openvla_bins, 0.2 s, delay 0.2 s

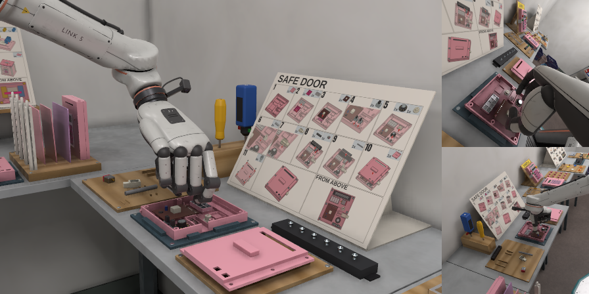R -65 103 897, 0 97 24, 66 18 -73, 24, tips 23 35 155, 23 99 157, 9 61 105, -15 57 94, -31 56 84. Base. Camera 362, 1 -97 -25

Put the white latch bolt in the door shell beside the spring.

104 121 155 126 81 112 46 128 128 128 128 128 128 128 128 128 128 128 128 128 128 128 128 128 128
